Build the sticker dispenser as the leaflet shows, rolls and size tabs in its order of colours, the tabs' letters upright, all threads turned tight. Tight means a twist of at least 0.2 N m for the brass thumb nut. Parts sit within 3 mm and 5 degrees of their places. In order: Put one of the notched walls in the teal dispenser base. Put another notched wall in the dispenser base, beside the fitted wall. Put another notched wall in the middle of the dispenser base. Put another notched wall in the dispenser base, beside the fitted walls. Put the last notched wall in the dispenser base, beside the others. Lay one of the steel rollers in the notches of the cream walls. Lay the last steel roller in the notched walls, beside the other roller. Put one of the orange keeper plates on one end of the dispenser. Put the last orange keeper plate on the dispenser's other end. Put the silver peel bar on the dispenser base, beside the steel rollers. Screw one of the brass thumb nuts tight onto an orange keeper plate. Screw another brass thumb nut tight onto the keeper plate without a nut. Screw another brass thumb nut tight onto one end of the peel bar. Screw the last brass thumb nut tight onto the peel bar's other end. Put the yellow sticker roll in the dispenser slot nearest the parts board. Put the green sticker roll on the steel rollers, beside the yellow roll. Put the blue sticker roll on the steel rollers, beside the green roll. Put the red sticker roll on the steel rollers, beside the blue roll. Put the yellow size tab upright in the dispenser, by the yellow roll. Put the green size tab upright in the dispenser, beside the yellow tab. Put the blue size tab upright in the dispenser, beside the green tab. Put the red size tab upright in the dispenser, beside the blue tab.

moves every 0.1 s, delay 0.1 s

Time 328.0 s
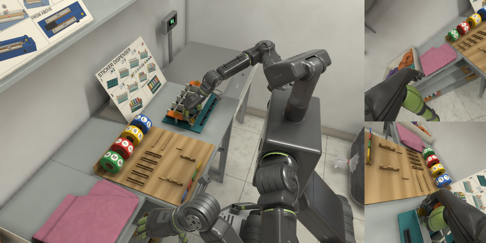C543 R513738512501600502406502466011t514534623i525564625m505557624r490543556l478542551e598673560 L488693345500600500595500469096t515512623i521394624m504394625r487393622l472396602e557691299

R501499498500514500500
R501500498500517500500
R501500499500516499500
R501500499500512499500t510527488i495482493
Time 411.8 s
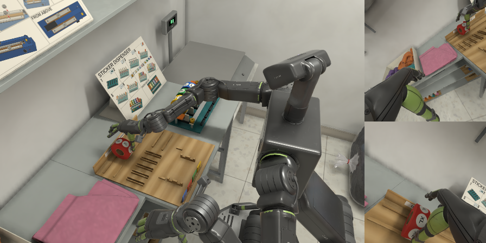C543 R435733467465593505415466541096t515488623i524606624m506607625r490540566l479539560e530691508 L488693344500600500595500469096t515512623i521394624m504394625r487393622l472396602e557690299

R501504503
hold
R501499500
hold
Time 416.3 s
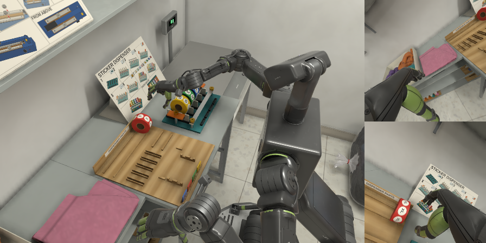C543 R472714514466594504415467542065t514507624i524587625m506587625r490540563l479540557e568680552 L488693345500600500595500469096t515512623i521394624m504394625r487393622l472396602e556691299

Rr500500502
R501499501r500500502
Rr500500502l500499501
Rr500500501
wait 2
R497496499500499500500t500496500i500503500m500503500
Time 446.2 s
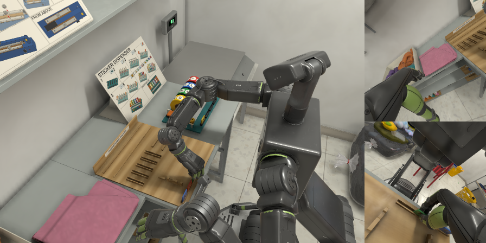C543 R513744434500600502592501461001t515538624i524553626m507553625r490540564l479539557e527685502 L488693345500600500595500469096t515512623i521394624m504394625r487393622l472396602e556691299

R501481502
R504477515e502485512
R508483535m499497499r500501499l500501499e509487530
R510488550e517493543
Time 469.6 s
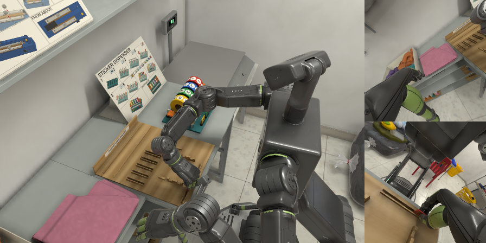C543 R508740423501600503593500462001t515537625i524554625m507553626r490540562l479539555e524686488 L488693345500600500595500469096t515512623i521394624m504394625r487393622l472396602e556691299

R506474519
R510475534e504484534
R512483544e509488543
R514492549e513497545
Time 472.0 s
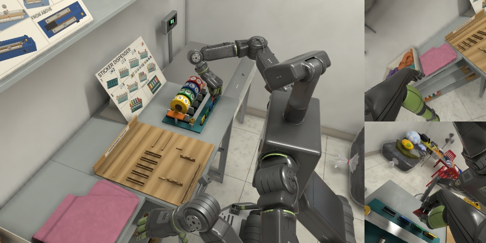C543 R543723549502600500592498460001t516538624i524554625m507553626r490541560l478540555e588666558 L488692345500600500595500469096t515512623i521394624m504394625r487393622l472396602e556691299

R509519541e505499501
R506532530
R503532516
R501523505500500500500
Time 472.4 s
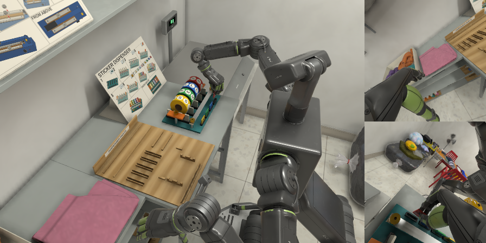C543 R546736560503600500592497460001t516538624i524554625m507553626r490541560l478540555e590668558 L488692345500600500595500469096t515512623i521394624m504394625r487393622l472396602e557691299

R500511500
hold
R500499500501500500500
hold
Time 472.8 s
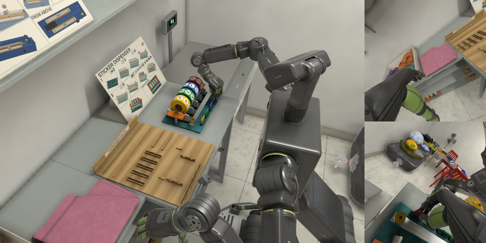C543 R546737560503600500592497460001t516538624i524554625m507553626r490541560l478540555e589669558 L488692345500600500595500469096t515512623i521394624m504394625r487393622l472396602e556691299

R500500500
hold
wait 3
R500500499499498499500
R500500499499496498500
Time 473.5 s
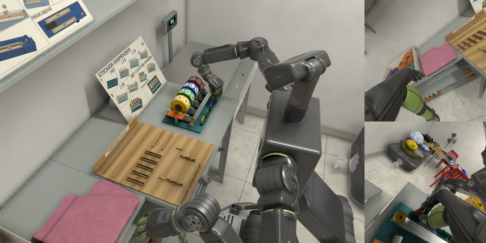C543 R546737560503600500592497460001t516538624i524554625m507553626r490541560l478540555e588669558 L488692345500600500595500469096t515512623i521394624m504394625r487393622l472396602e556691299

R500502499499496499500
R501504500499498499500
R501504500
R500504500
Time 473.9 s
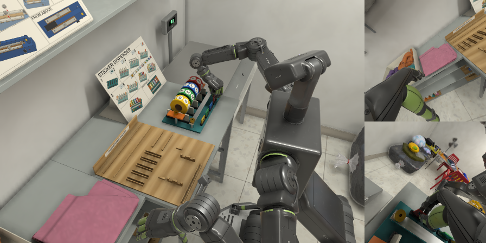C543 R546739560505600499593494464001t516538624i524554625m507553626r490541560l478540555e587670558 L488692345500600500595500469096t515512623i521394624m504394625r487393622l472396602e556691299

R500506500
R500507500
R500505500
R500503500
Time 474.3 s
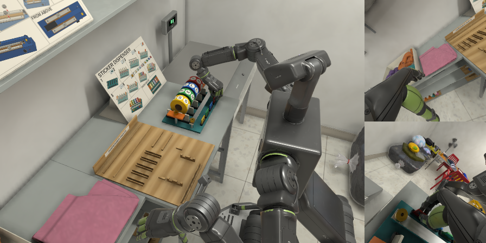C543 R546742560506600499593494464000t516538624i524554625m507553626r490541560l478540555e586670558 L488692345500600500595500469096t515512623i521394624m504394625r487393622l472396602e556691299

hold
hold
Rt500504499i500499500
Rt500501500m500499500
Rt500499500i500501500m500501500
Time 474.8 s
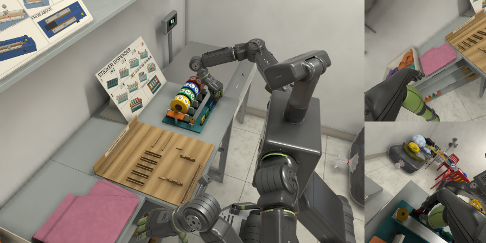C543 R546742560505600499593495464001t516537624i524554626m507553626r490541560l478540555e586671558 L488692345500600500595500469096t515512623i521394624m504394625r487393622l472396602e556691299

Rt500497500i500503500m500503500
Rt500495500i500505500m500505500
Rt500494500i500506500m500509500r500500502l500500502
Rt500497500m500506500r500499504l501499503
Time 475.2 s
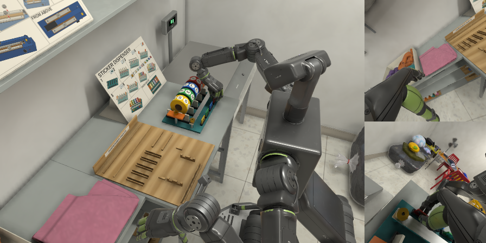C543 R546742560505600499593495464012t516532624i524560625m507560626r490541561l478540556e586671558 L488692345500600500595500469096t515512623i521394624m504394625r487393622l472396602e556691299

Rr500499505l501498503
R500497500t499499500i500502500m500501500r500500502l500499503
R501489500r500500502l500500502
R503480500500503500500t499497500i499504500m500503499
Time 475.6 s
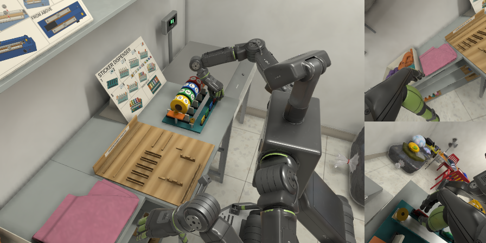C543 R546739559505600499593495464015t515532624i524562625m507562626r490540565l479539559e587670558 L488693345500600500595500469096t515512623i521394624m504394625r487393622l472396602e556691299

R506478500500509500500t500497500
R510480499501513500500t500495500i500505500m500506500
R512484498501515500500t500496500
R512487499500516501500t500495500i500505500m500505500
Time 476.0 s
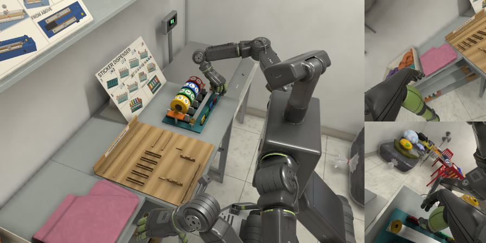C543 R550732559505600499586496448025t515527624i524567625m507567625r490540566l479539559e594669559 L488692345500600500595500469096t515512623i521394624m504394625r487393622l472396602e556691299

R511488499500516500500t500496500i500504500m500504500
R511487499500516500500t500495500i500505500m500505500
R511487499501516500500t500495500i500504500m500504500
R511487498501515500500t500495500i500505500m500505500
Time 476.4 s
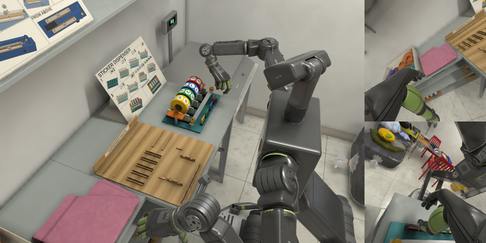C543 R554727558504600500570497429036t515522624i524573625m507573625r490540566l479539559e603670560 L488692345500600500595500469096t515512623i521394624m504394625r487393622l472396602e556691299

R511487498500515500500t500495500i500504500m500504500
R511488499500516500500t500495500i500505500m500505500
R511488499500516500500t500495500i500504500m500504500
R511488498500515501500t500495500i500505500m500505500
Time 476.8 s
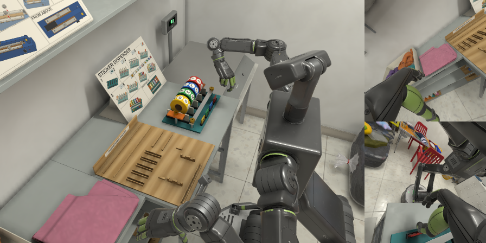C543 R559721558503600500551498414047t514516624i524578625m507578625r490540566l479539559e612672559 L488692345500600500595500469096t515512623i521394624m504394625r487393622l472396602e556691299

R511488498501515501500t501493500i500506500m500506500
R511490498501515500500
R508497499500512500500
R505504500500508500500t500499500
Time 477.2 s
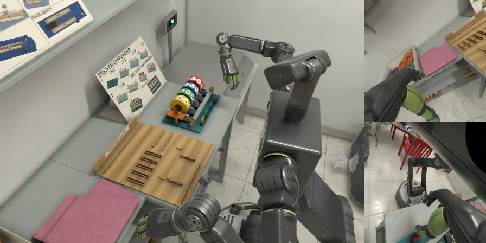C543 R564718557502600501531500405060t515509624i524584625m507584625r490540566l479539559e620676558 L488692345500600500595500469096t515512623i521394624m504394625r487393622l472396602e556691299

R502505500500504500500
hold
R500500500
hold
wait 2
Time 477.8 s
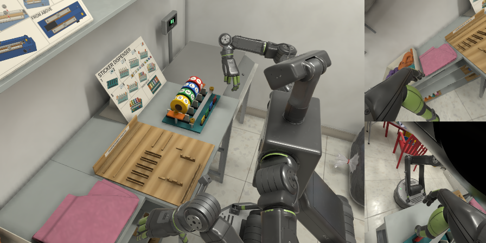C543 R565719557502600501529500404060t515509624i524584625m507584625r490540566l479539559e622676558 L488692345500600500595500469096t515512623i521394624m504394625r487393622l472396602e556691299

hold
R498500499
hold
hold
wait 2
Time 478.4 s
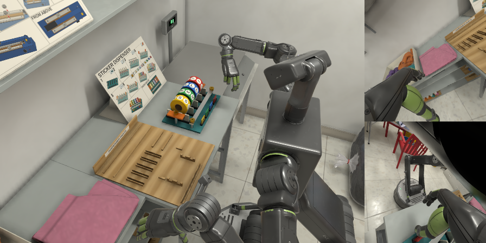C543 R564719557502600501529500404060t515509624i524584625m507584625r490540566l479539559e622676558 L488692345500600500595500469096t515512623i521394624m504394625r487393622l472396602e556691299

hold
hold
hold
hold
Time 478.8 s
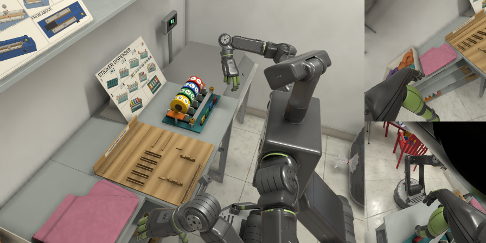C543 R564719557502600501529500404060t515509624i524584625m507584625r490540566l479539559e622676558 L488692345500600500595500469096t515512623i521394624m504394625r487393622l472396602e556691299

hold
hold
hold
hold
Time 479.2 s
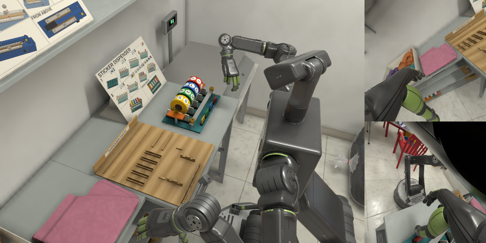C543 R564719557502600501529500404060t515509624i524584625m507584625r490540566l479539559e622676558 L488692345500600500595500469096t515512623i521394624m504394625r487393622l472396602e556691299

done
